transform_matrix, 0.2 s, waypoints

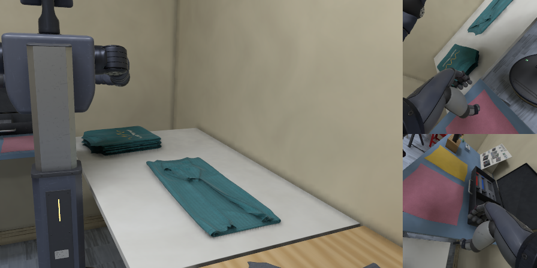R 643 -27 141, 0 0 -100, 20 98 0, 55, tips 15 11 124, 21 81 126, 4 82 125, -13 82 122, -27 84 110. L 416 33 143, 0 0 -100, 17 99 0, 55, tips 15 -12 124, 21 -82 125, 4 -82 125, -13 -82 122, -28 -84 109. Base. Camera -1429 -13 603, 90 -35 -27, -35 -93 5
right matrix: -0.979 0.205 0.000 0.643 0.205 0.979 -0.002 -0.027 -0.001 -0.002 -1.000 0.141; gripper: 0.055; thumb: 0.015 0.011 0.124; index: 0.021 0.081 0.126; middle: 0.004 0.082 0.125; ring: -0.013 0.082 0.122; little: -0.027 0.084 0.110
left matrix: -0.986 0.169 0.002 0.416 0.169 0.986 -0.001 0.033 -0.002 0.000 -1.000 0.143; gripper: 0.055; thumb: 0.015 -0.012 0.124; index: 0.021 -0.082 0.125; middle: 0.004 -0.082 0.125; ring: -0.013 -0.082 0.122; little: -0.028 -0.084 0.109
base: 0.000 0.000 0.000

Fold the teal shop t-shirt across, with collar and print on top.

right matrix: -0.979 0.205 0.001 0.643 0.205 0.979 0.000 -0.028 -0.001 0.000 -1.000 0.141; thumb: 0.015 0.012 0.124; index: 0.021 0.082 0.126; ring: -0.013 0.083 0.122
left matrix: -0.986 0.169 0.002 0.416 0.169 0.986 0.000 0.031 -0.002 0.001 -1.000 0.143; little: -0.028 -0.083 0.109
base: 0.000 0.000 -0.065
